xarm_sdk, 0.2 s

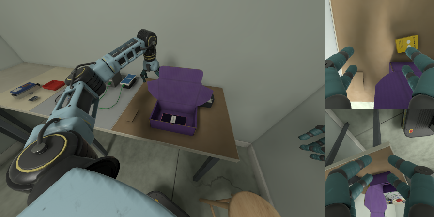R 501 -252 188, 0 43 -90, -100 8 4, 26, tips 19 -21 131, 19 21 131, -19 21 131, -19 -21 131. L 568 417 167, 16 6 -98, 35 -94 0, 84, tips 19 50 131, 19 -50 131, -19 -50 131, -19 49 131. Base. Camera 119 43 511, 58 39 -71, 56 -83 0
right.set_servo_cartesian([501.2, -252.3, 187.7, 177.6, 25.3, -95.6])
right.set_gripper_position(195)
right.move_thumb(18.6, -20.7, 131.1)
right.move_index(18.6, 21.1, 131.1)
right.move_middle(-18.6, 21.1, 131.1)
right.move_ring(-18.6, -21.0, 131.1)
left.set_servo_cartesian([568.1, 417.0, 167.3, 179.9, -10.1, 20.4])
left.set_gripper_position(637)
left.move_thumb(18.6, 49.9, 130.9)
left.move_index(18.6, -50.0, 131.2)
left.move_middle(-18.6, -49.5, 131.2)
left.move_ring(-18.6, 49.0, 131.1)
base.move(0.0, 0.0, 0.0)

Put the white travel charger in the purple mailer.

right.set_servo_cartesian([501.3, -252.5, 187.5, 177.6, 25.3, -95.6])
right.set_gripper_position(199)
right.move_thumb(18.6, -21.6, 130.9)
right.move_index(18.6, 21.2, 131.5)
right.move_middle(-18.6, 21.2, 131.5)
right.move_ring(-18.6, -21.2, 131.5)
left.set_servo_cartesian([568.2, 416.6, 167.2, 180.0, -10.1, 20.4])
left.move_index(18.6, -50.3, 131.2)
left.move_middle(-18.6, -49.8, 131.2)
left.move_ring(-18.6, 49.2, 131.0)
base.move(16.0, 19.6, -0.3)
